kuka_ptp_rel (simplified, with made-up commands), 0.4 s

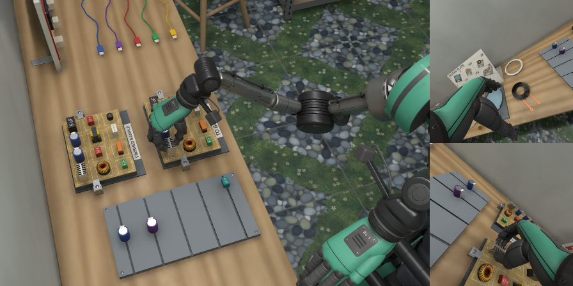R joints 37 35 20 94 30 -91 -6, 557 -500 63, -1 -1 -100, 98 -18 0, 16, tips 15 31 124, 24 62 125, 6 61 126, -10 42 56, -22 42 51. L joints 123 28 -78 107 77 -98 76, 491 9 278, 0 0 -100, -100 0 0, 96, tips 15 12 123, 21 -106 124, 4 -106 125, -13 -107 122, -28 -104 102. Torso joints 169. Base. Camera 832 210 1104, -29 -51 -81, -87 49 1

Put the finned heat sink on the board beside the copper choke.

R: PTP_REL {A1 -0.43, A2 0.10, A3 0.33, A4 -0.35, A5 1.10, A6 0.39, A7 -1.59}
R: GRIP(1.1)
